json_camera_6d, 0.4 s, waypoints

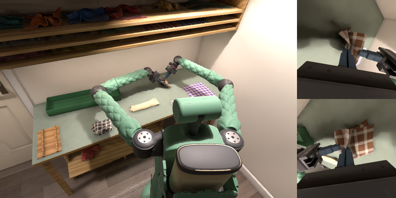R 174 -215 1635, -53 76 37, 73 19 66, 2. L 119 -185 1630, 63 31 72, 65 -71 -26, 2. Base. Camera 1045, 4 -74 -68
{"right": {"position": [0.174, -0.215, 1.635], "rotation": [-0.429, -0.622, 0.655, 0.730, 0.189, 0.657], "gripper": 0.002}, "left": {"position": [0.119, -0.185, 1.630], "rotation": [-0.432, -0.627, 0.648, 0.649, -0.715, -0.259], "gripper": 0.002}, "base": [0.000, 0.000, 0.000]}

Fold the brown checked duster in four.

{"right": {"position": [0.147, -0.196, 1.635], "rotation": [-0.429, -0.626, 0.651, 0.762, 0.137, 0.633], "gripper": 0.000}, "left": {"position": [0.092, -0.157, 1.639], "rotation": [-0.433, -0.628, 0.647, 0.622, -0.727, -0.290], "gripper": 0.000}, "base": [0.000, 0.000, 0.000]}
